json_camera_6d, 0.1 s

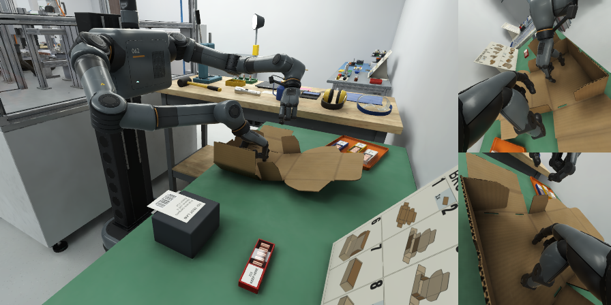R 94 29 931, -3 89 45, 99 -4 14, 46, tips 17 3 122, 27 89 124, 6 44 75, -13 40 67. L 221 -117 991, 2 92 38, 25 -38 89, 27, tips 17 -16 108, 27 -76 109, 6 -44 75, -13 -40 67. Base. Camera 1275, 3 -90 -44
{"right": {"position": [0.094, 0.029, 0.931], "rotation": [-0.146, -0.453, 0.879, 0.989, -0.041, 0.144], "gripper": 0.046, "thumb": [0.017, 0.003, 0.122], "index": [0.027, 0.089, 0.124], "middle": [0.006, 0.044, 0.075], "ring": [-0.013, 0.040, 0.067]}, "left": {"position": [0.221, -0.117, 0.991], "rotation": [-0.968, -0.078, 0.238, 0.250, -0.376, 0.892], "gripper": 0.027, "thumb": [0.017, -0.016, 0.108], "index": [0.027, -0.076, 0.109], "middle": [0.006, -0.044, 0.075], "ring": [-0.013, -0.040, 0.067]}, "base": [0.000, 0.000, 0.000]}

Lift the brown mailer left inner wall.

{"right": {"position": [0.093, 0.037, 0.934], "rotation": [-0.145, -0.454, 0.879, 0.989, -0.050, 0.137], "gripper": 0.046, "thumb": [0.017, 0.004, 0.123], "index": [0.027, 0.088, 0.123], "middle": [0.006, 0.044, 0.075], "ring": [-0.013, 0.040, 0.067]}, "left": {"position": [0.242, -0.098, 0.964], "rotation": [-0.918, -0.130, 0.374, 0.395, -0.385, 0.834], "gripper": 0.023, "thumb": [0.017, -0.020, 0.107], "index": [0.027, -0.073, 0.109], "middle": [0.006, -0.044, 0.075], "ring": [-0.013, -0.040, 0.067]}, "base": [0.000, 0.000, 0.000]}
